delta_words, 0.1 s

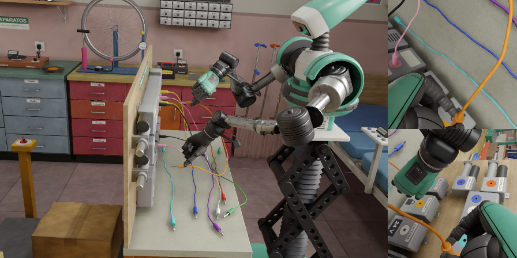R 26 447 1441, -65 74 16, -15 8 -99, 2, tips 15 35 124, 16 59 126, 7 45 63, -10 43 56, -22 42 51. L 9 644 1284, -59 64 -50, 22 -47 -85, 2, tips 15 -35 124, 16 -59 126, 6 -45 63, -10 -42 56, -22 -41 51. Base. Camera 1590, 2 36 93, 100 -6 0

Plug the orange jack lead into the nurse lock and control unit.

R left 41 down 9 near 14 ccw 8 tipright 1 close 2t502515494i503484494m500500500r500500500l500500500 L left 25 down 13 away 7 tipaway 2 cw 7 tipright 1 close 1t501486495i503517494m500500500r500500500l500500500 B500500500
